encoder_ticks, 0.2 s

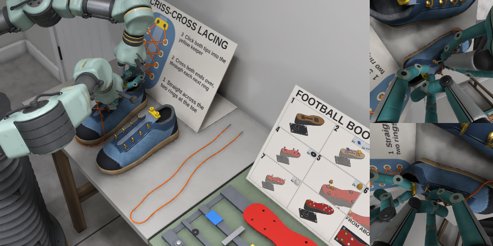R joints 116 25 -116 103 -85 41 47, 542 17 116, 26 54 -80, -91 -14 -38, 8, tips 0 24 113, 5 3 143, -6 2 144. L joints 109 -2 -116 38 -96 127 -151, 579 37 140, -23 2 -97, -77 -62 17, 22, tips 0 -29 102, 12 -7 147, -12 -7 147. Torso joints 203. Base. Camera 423 -1027 1000, 22 68 -70, 95 -31 0
3367,2337,724,3221,1080,2513,2582,8,0,24,113,5,3,143,-6,2,144,3292,2023,734,2481,957,3492,335,22,0,-29,102,12,-7,147,-12,-7,147,203,0,0,2048

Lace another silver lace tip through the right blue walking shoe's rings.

3375,2348,692,3261,988,2425,2652,14,0,23,114,-11,0,134,10,1,135,3292,2022,734,2480,957,3492,334,21,0,-28,103,12,-7,147,-12,-8,146,203,0,0,2048
